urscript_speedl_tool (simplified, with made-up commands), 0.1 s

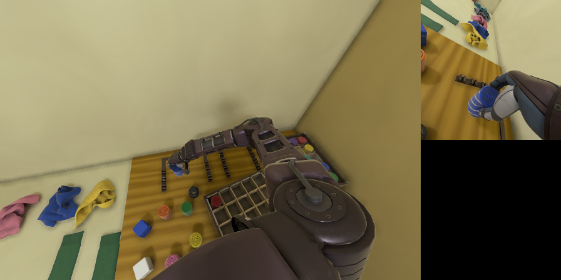R -167 642 331, 0 100 0, -97 0 24, 36, tips 12 15 105, 20 65 106, 5 64 105, -8 34 55, -17 33 49. Base. Camera 1587, 0 78 63, 100 0 0

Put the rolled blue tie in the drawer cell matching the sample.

speedl(in_tool([-0.044, -0.122, -0.004, 0.00, -0.01, -0.57]), a=5)
rq_move(148)
set_thumb([0.000, 0.000, 0.000])
set_index([0.000, 0.000, 0.000])
set_middle([0.000, -0.010, 0.002])
set_ring([0.000, 0.000, 0.000])
set_little([0.000, 0.000, 0.000])
set_base([0.000, 0.000, 0.00])
